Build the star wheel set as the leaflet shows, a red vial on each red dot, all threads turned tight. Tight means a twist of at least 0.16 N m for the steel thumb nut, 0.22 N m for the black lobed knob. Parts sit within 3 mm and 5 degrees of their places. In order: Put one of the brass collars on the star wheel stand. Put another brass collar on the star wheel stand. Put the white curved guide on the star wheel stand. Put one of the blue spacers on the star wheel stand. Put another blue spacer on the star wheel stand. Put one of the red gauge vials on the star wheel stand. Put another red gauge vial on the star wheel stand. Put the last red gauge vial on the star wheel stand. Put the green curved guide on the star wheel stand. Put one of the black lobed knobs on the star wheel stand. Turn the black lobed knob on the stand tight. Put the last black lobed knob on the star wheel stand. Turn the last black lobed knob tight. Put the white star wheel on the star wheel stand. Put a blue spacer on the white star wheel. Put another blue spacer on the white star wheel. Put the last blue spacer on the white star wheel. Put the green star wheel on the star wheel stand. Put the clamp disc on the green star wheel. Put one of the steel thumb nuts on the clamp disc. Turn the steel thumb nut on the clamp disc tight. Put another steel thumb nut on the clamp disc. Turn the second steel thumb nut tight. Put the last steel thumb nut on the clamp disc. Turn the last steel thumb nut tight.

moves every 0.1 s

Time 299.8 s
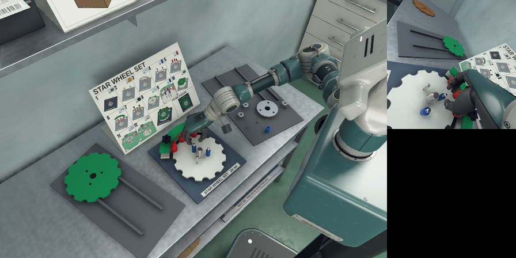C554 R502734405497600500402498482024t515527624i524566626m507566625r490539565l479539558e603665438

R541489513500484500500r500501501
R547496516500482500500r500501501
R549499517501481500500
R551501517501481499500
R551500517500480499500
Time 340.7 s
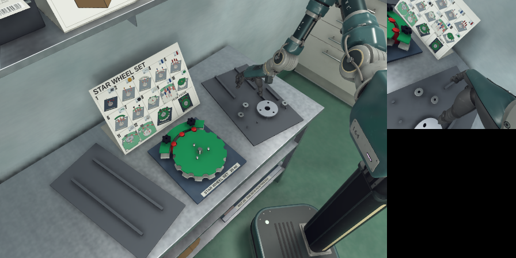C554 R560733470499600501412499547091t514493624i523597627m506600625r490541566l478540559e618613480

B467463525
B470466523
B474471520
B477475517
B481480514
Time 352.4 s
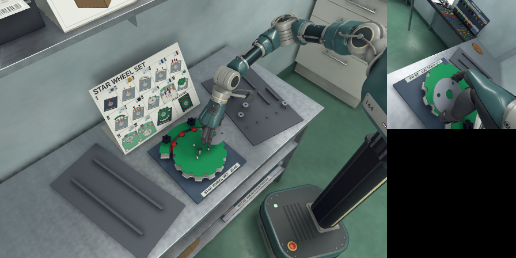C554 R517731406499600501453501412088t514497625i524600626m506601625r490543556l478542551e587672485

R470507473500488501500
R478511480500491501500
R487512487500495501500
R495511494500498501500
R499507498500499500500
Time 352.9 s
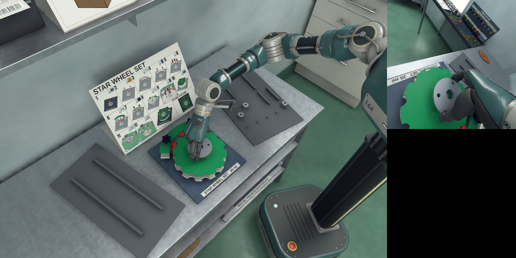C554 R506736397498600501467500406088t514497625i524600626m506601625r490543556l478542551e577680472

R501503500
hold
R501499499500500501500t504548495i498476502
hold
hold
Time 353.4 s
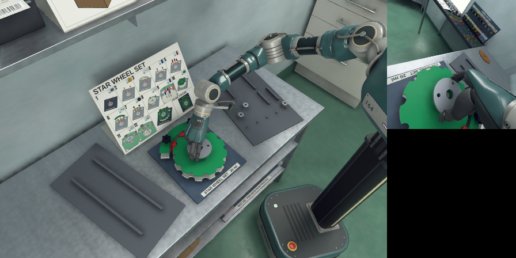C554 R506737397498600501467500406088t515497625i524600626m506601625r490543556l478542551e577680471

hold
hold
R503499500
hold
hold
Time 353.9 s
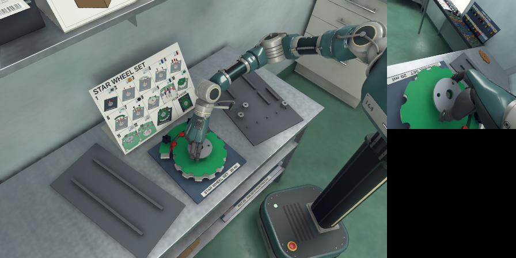C554 R507737397498600501467500406088t515497625i524600625m506601625r490543556l478542551e578680472

hold
R501502498500500501500
R501504498501500503500
R502504498
hold
hold
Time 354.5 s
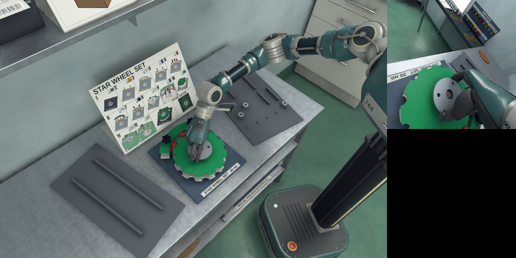C554 R507738397496600502467500406088t515497625i524600625m506601625r490543556l478542551e578681472

hold
R501499500
R501500500
R501502500
R501503500
R501504499
R501504499
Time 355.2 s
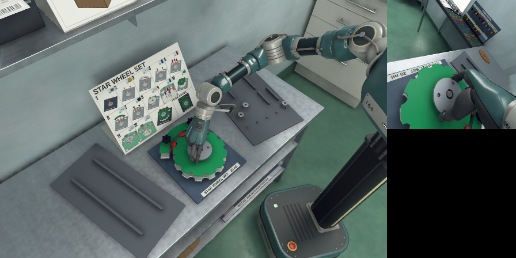C554 R507740397496600502467500406088t515497625i524600626m506601625r490543556l478542551e578681471

R501504499
R501504499
hold
hold
Rt501536499i499482502m500481500
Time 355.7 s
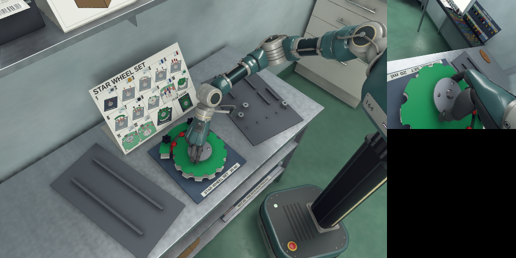C554 R507742397496600501467500406088t515497625i524600625m506601625r490543556l478542551e578682471

Rt500512501i500494501m500494500
Rt500499500i500501500m500501500
Rt500499500i500501500
Rt500499500i500502500m500502500
R501500500t500499500i500502500m500503500
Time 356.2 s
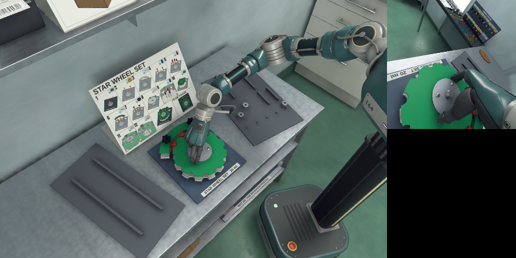C554 R507742397496600501467500406093t515494624i524603625m506602625r490543556l478542551e578682471

Rt500497499i500503499m500505500
Rt500498500
Rm500504500
Ri500503499
Ri500504499
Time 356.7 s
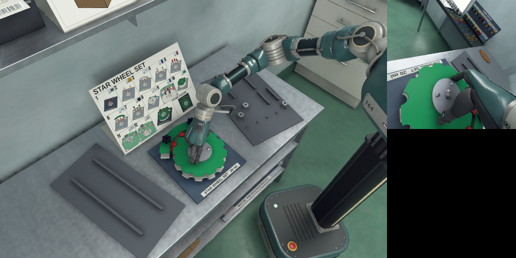C554 R507742397496600501467500406096t515492624i524602625m507608625r490543556l478542551e578682471

Ri500504499
Rm499500501
Rm499499501
Ri501500500
Ri500501500
Rm500499500
Rm500498500
hold
Ri500499500
hold
Rm500498500
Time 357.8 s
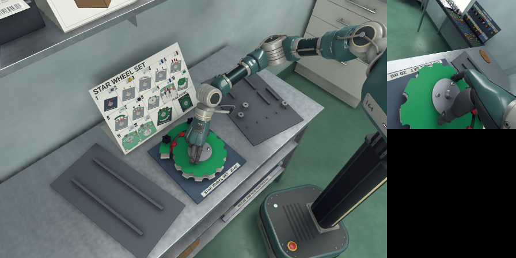C554 R507742397496600501467500406096t515492624i524604625m506607625r490543556l478542551e578682471

hold
Rm500497500
hold
hold
hold
hold
hold
Rm500499501
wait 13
Rm500500499
Rm500500499
hold
Rm500500501
hold
hold
hold
Rt500502500i500494501m500497500r500498510l501497509
R501495499t500508500i500488501m500492500
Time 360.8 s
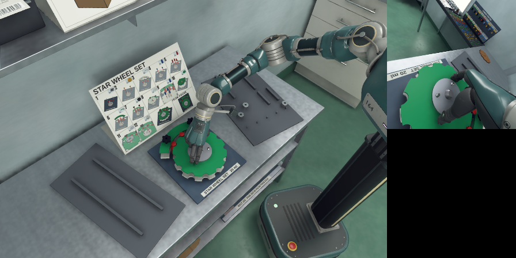C554 R507742397496600501467500406094t515493625i524601625m506605625r490541561l479540556e579682471

R502490500t500512500i500486501m500488500
R506485505t500503500i500501500m500488500
R511484510500498500500t500494500i500506500m500488500
R516486516m500488500
R519490521500497500500m500488500
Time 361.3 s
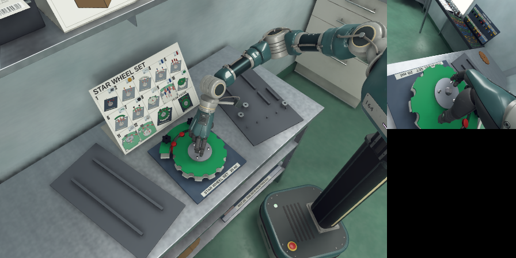C554 R511735402496600501469500405083t515494625i524599625m506585625r490541566l479539560e581678476

R521494523500497500500m500488500
R521496524500497499500m500488500
R522498524500497499500t500517502i499491501m500495498r500500499l500500499
R522498524500497499500t500502500i500498500m500498500r500499500
R522499524500497500500t500503499i500495499m500498500
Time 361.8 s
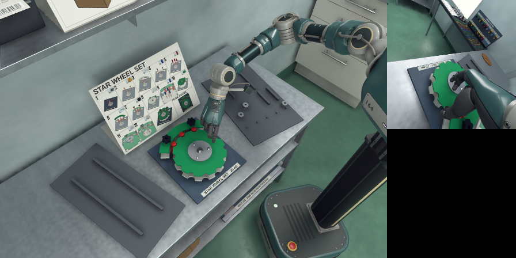C554 R522734416496600501474500403068t515501626i523595626m506573625r490540566l478539559e591670488

R522500524500497500500t500504498i500492499r500500501
R522500524500497499500t500508499i500489500l500500501
R522501524500497499500t500510500i500487500
R522501524500497499500t500512500i500488500
R522502524500497499500t500512500i500488500
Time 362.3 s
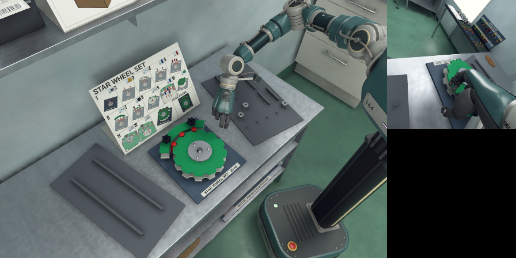C554 R533734429497600500480500402045t515514625i523577625m506571625r490540566l478539560e600660497

R522502524500497500500t500511500i500495500l501500500
R521503524500497500500t500504500i500495500
R521505524500497499500t500504500
R522506523500497499500t501512498i500493499m500494499r500500499l500500499
R521508523t502527492i499487497m500487496r500500497l500500497
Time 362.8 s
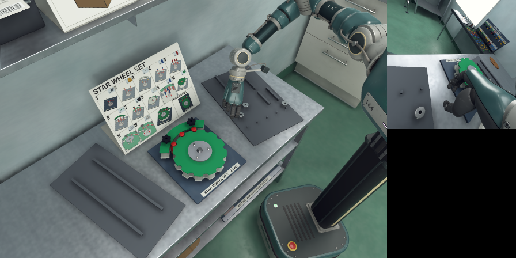C554 R544737442497600500485499401025t516528624i523568625m506567624r490540566l479539559e605647502

R521510523500498500500t500499500i500501500m500501500r501500500l500499500
R519514521500497499500t499490502r500500501l500500501
R517517519500497499500
R513519513m500503501
R509519509500499500500
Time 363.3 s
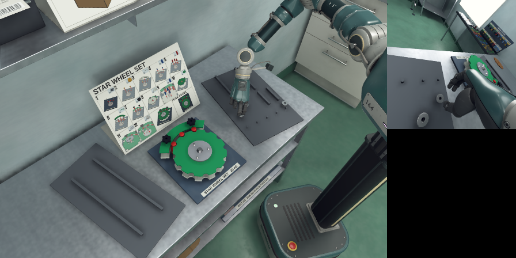C554 R552746452498600499488499401032t515523624i523570625m506570625r490540566l478539560e607641503

R506516503500499500500
R503511501
R501505499
hold
hold
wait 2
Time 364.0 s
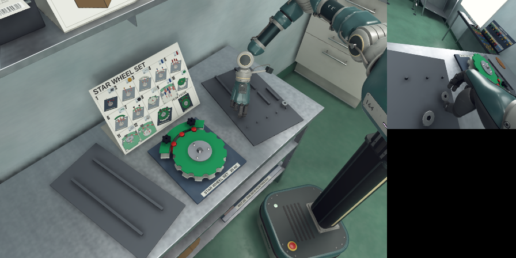C554 R553750453498600499489499401032t515523624i523570625m506571625r490540566l478539560e607645502

R501503500
R501508500
R501512499
R501512499
R501510499
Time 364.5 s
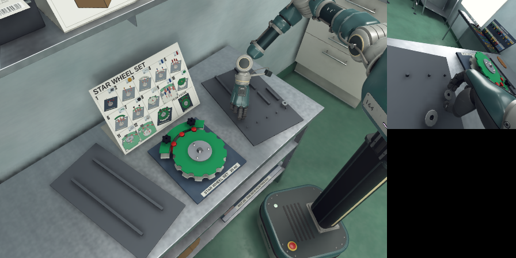C554 R553755453498600499489499401032t515523624i523570625m506571625r490540566l478539560e607650502

R501506499
R501503499
hold
hold
Rt500503500i500498500m500497500
Rt500505500i500496500m500495500
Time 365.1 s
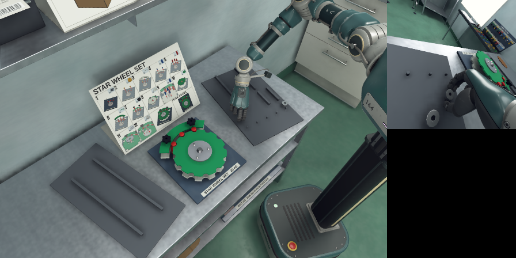C554 R553757453498600499489499401030t515524624i523569625m506569625r490540566l478539560e607651501

Ri500496500m500495500
Rt500504500i500496500m500495500
Rt500504500i500496500m500496500
Rt500500499i500501500m500499500
Rt500505499i500499500m500498499r500500499l500500499
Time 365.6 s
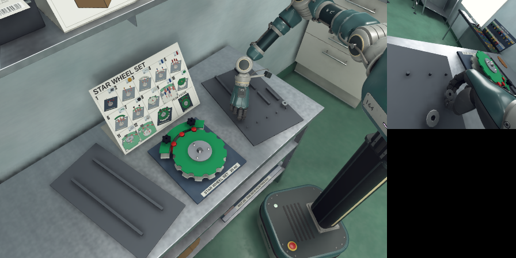C554 R553757453498600499489499401022t515528624i524566625m506564626r490540566l478539560e607651501

Rt501510498i500497499m500497498r500500497l501500497
Rt501511498i499495499m500495498
Rt501511497i499493498m500494498r500500497l501501497
Rm500493498r500500497
Rt500511497i499493498l500500498
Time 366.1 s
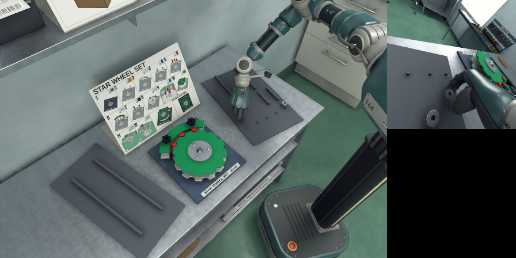C554 R553757453498600499489499401019t515530624i524565625m506563625r490540562l479540556e607651501

Rr500500497l500500498
R501498499t501512496i499493498l500500498
R501492499t501513496r500501497l500501498
R500483498500499501500r500501497l500501498
R497471494500496500500m499493497l500501498
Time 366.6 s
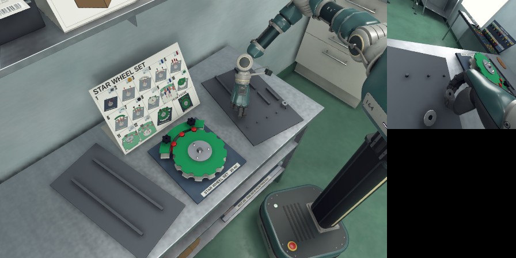C554 R553752452498600499490499401018t515530624i524565625m506563625r490541558l478541552e607648502

R493463487500493500500t501514496i499492498r500501498
R486464478500489500500t501515496m500492497l500501499
R480470470500485499500r500502499
R476477465501484499500e484536489
R475483464501483499500i499492498e477540483
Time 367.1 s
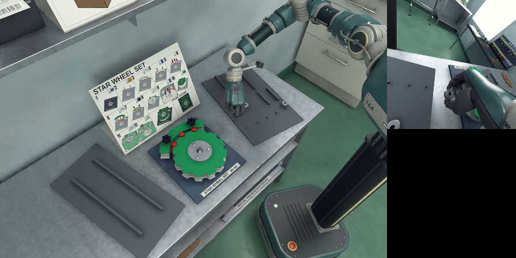C554 R543736439498600500514500401018t515530624i524564625m507563625r490543556l478542551e603652500

R475488463501483500500
R475491463500483500500
R475492463500483500500
R476494463501483499500
R476496463501483500500
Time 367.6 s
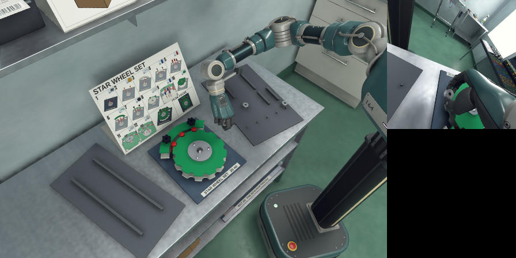C554 R529732420500600500544501410018t515530624i524564625m507562625r490543556l478542551e586671485

R476497463501484500500
R476498463501483500500
R476498464501483500500
R479501467500485500500
R483505472500488500500
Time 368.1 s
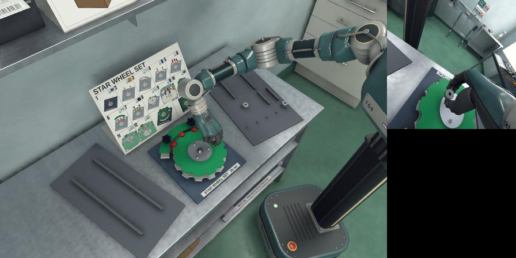C554 R517732401500600501568501427018t515530624i524564625m507562625r490543556l478542551e568678461

R490508483501492501500
R496509492500496501500
R500506498
hold
hold
hold
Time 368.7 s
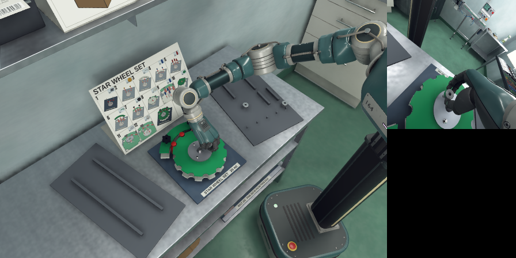C554 R515735398499600501572501431018t515530624i524564625m507562625r490543556l478542551e564678454

R502502499502500499500
R502505499503500498500
hold
R501501499
R501501500
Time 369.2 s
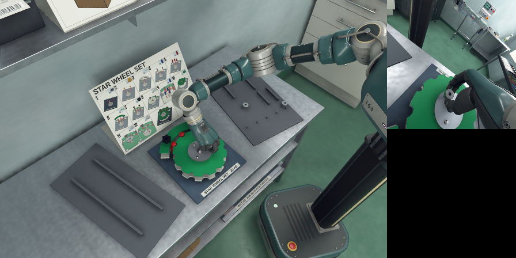C554 R515736398501600504572502431018t515530624i524564625m507562625r490543556l478542551e563679452

R502502500
R502503499t502516495m499493497
hold
R501501500
hold
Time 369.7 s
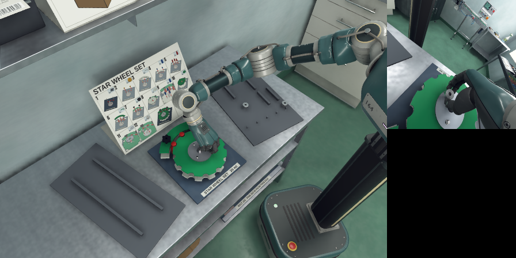C554 R515737398501600504572502431018t515530624i524564625m506562625r490543556l478542551e563679452

hold
R501500500500508500500
R501500500500516500500e506501512
R501500500500520500500
R501500500500520500500
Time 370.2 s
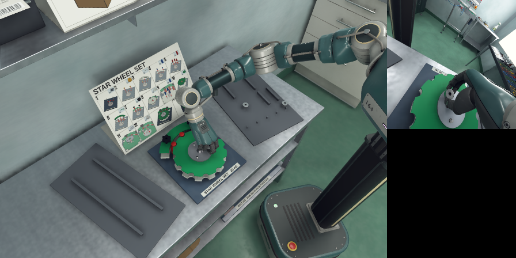C554 R515737398502600503555501417018t515531624i524564625m506562625r490543556l478542551e566679456

R501500500500520500500
R501500500500519500500t502512496i499493498m500495498
R501500500500512501500t500504499i500498499m500498499
Rt500499500i500501500m500501500
R501500499t500499500i500501500m500501500
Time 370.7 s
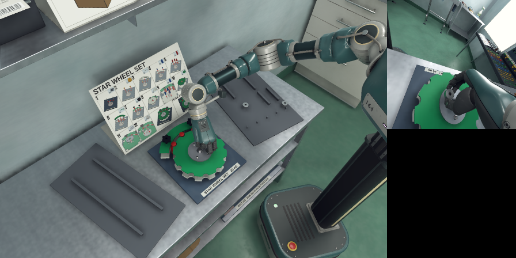C554 R515738398503600502536501407021t515529624i524566625m506564625r490543556l478542551e570681462

Rt500498500i500502500m500501500
Rt500498500i500502500m500502500
Rt500497500i500503500m500504500
Rm500503500
Rt500498500m500503500r500498504l501498502
Rr500499504l500499503
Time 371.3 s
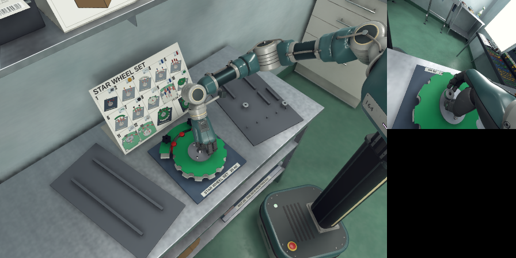C554 R515738398503600502536501407028t514526624i524569625m506568625r490542558l478541552e570681462

Rt501497500i499502500m500503500r500498507l500499504
R501499497500497501500t501496500i499503500m500504500l500499503
R501499494499493501500r500500503l501498504
R501499491498489502500r500500502
R500498491498488502500r500500502l501499503
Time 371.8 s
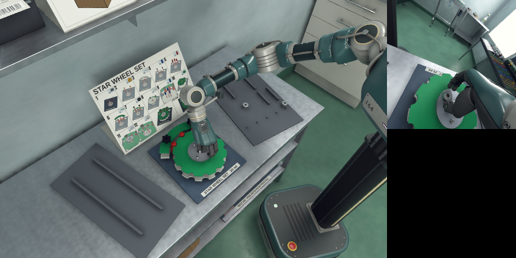C554 R515737396500600501547501412036t515521624i523572625m506573625r490541564l479539558e569681460

R500498492498489502500
R501499493498491502500r500500501
R501499495499495501500
R502499498500498500500t500501500
hold
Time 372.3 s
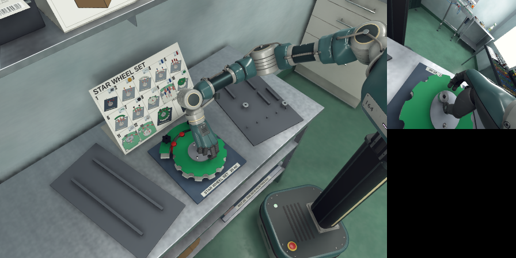C554 R514737393499600499556500417037t515520624i523572625m506573625r490541566l479538559e567681456

Rt500502500
R501500499
hold
R504500501
R508499506t500501501
R512499507
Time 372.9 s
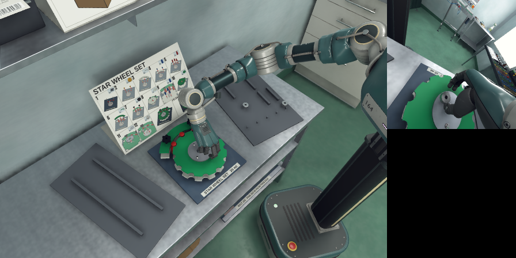C554 R516737395498600499556500417038t512520625i523572625m506573625r490541566l479538559e568681458

R515499505
R515500500t505504500
R514500494t506507499
R511500489t505509499
R509500486t503511498
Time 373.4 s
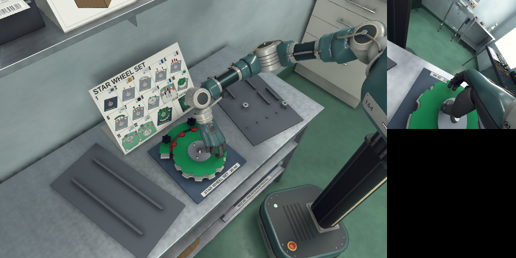C554 R521738395499600499556500417041t520517625i523572625m506573625r490541566l479538559e571682462

R504499484t499511498
R498499483t496510498
R492499487t494506499
R487500493t492501500e490496489
R487500500t495497500
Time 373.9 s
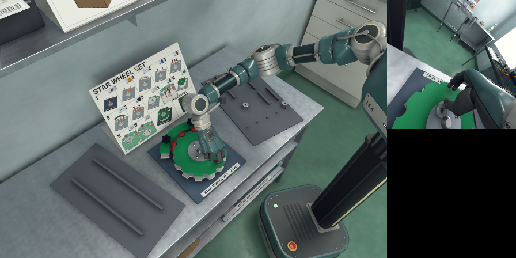C554 R518737388499600499556500417028t516530623i523572625m506573625r490541566l479538559e568682457

R489499506t496494501
R494499509t498493501
R496499512t500492501
R500500513t502491501
R504500513t504492502
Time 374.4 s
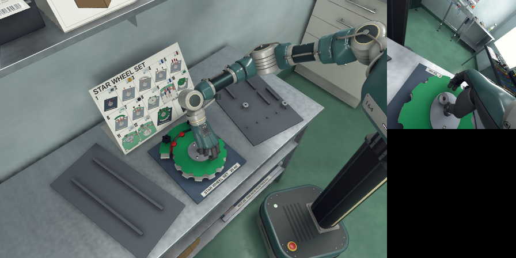C554 R515737393499600499556500417034t510524623i523572625m506573625r490541566l479538559e567681457

R509500510t505494501
R513499505t507497501
R514499498t504500500
R513500494t503503500
R510500491t501505500
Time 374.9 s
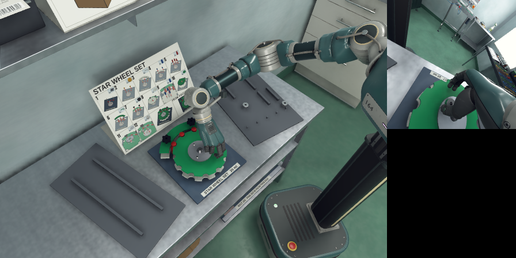C554 R520738395498600499556500417044t517513625i523572625m506573625r490541566l479538559e571681462

R508499487t500508500
R505499484t499510499
R499500483t496512499
R492500486t493511499
R486499491
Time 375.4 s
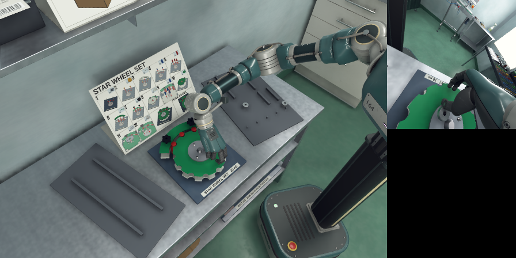C554 R521738389499600499556500417030t520527624i523572625m506573625r490541566l479538559e569683458

R485500499t490501499
R488500506t492497500
R493499510t497495500
R496499512t500493501
R500499512t502495501
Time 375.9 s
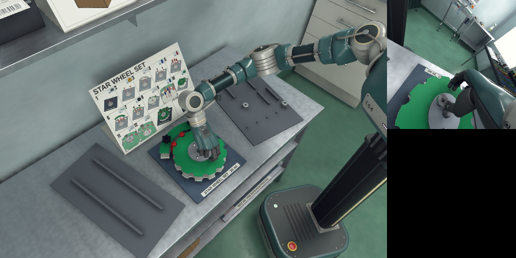C554 R515738392499600498556500417033t510525624i523572625m506573625r490541566l479538559e567682456

R504500512t504494501
R509500509t506495501
R514500505t507497500
R515500499t507500500
R514499494t505504500
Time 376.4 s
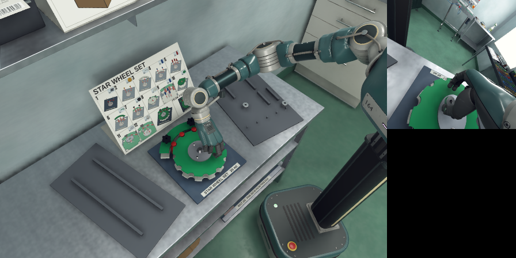C554 R519738396498600499556500417043t516514625i523572625m506573625r490541566l479538559e570682461

R511499490t503506500
R509500487t501508500
R505500484t499510499
R499499483t496511499
R492499485t493509499
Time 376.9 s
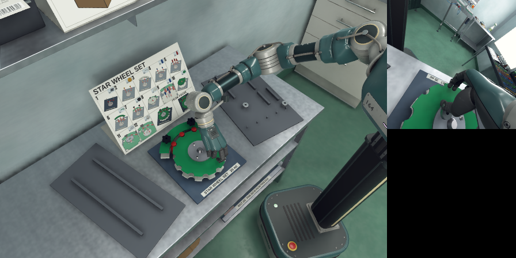C554 R522738390499600499556500417033t523525624i523572625m506573625r490541566l479538559e570683459

R487500491t491505499
R486501499t491500500
R488500506t493496500
R493499510t497495501
R496499512t499493501
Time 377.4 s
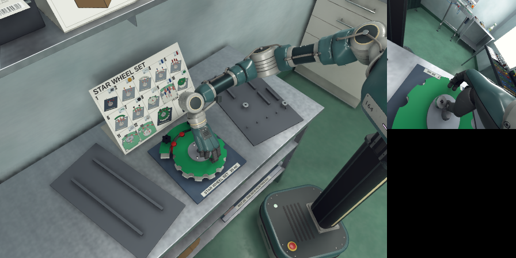C554 R515738391499600498556499417031t511526624i523572625m506573625r490541566l479538559e567682455

R500499511t501494501e500495506
R504499511t503494501
R509500509t505494501
R513500505t507497501
R515500500t508500500
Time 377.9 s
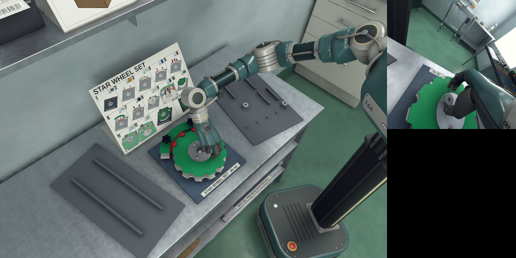C554 R518738396498600499556500417042t513515625i523572625m506573625r490541566l479538559e569681460

R514500494t507503500
R511499489t504505499
R509499486t502508499
R505500484t499510499
R499499483t496511499
